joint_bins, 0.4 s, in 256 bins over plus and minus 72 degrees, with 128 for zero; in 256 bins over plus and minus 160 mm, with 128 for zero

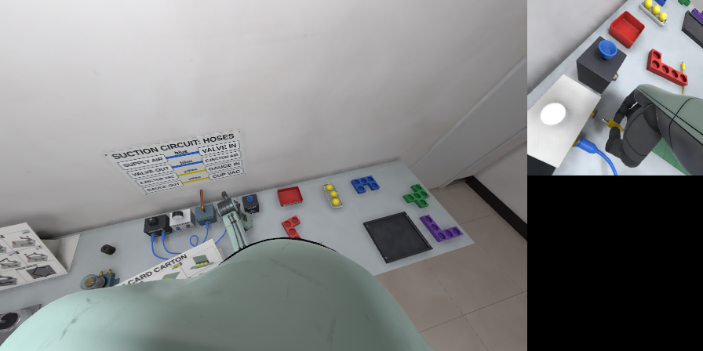R joints -45 1 91 -10 -93 104, 382 281 47, -21 40 -89, 46 -76 -46, 0, tips 23 42 128, 25 68 130, 8 54 76, -14 52 68. Torso joints 843. Base. Head 20 55. Camera 98 25 993, 54 20 -82, 35 -94 0

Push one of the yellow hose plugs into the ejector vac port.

128 128 128 128 128 128 0 128 128 128 128 128 128 128 128 128 128 128 128 128 128 128 128 128 128
